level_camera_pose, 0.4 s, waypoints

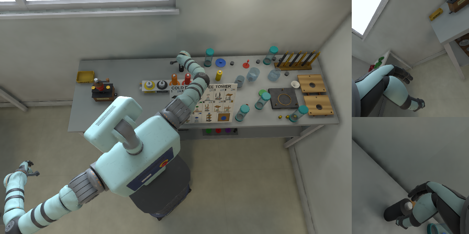R 27 1328 1001, 0 100 0, 3 0 100, 51, tips 13 7 105, 18 71 105, 3 71 105. L -819 1277 234, 0 100 0, 56 0 -83, 51, tips 13 -8 105, 18 -71 106, 4 -71 105. Base. Camera 1419, -1 92 40, 100 1 0
R507832500500600500503500600051t500500500i500500500m500500500 L295819309500600500556500417051t500500500i500500500m500500500 B500500500

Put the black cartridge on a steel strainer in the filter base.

R507836500500600500503500600026t500515500i500486500m500487500 L295819309500600500556500417052i500499500
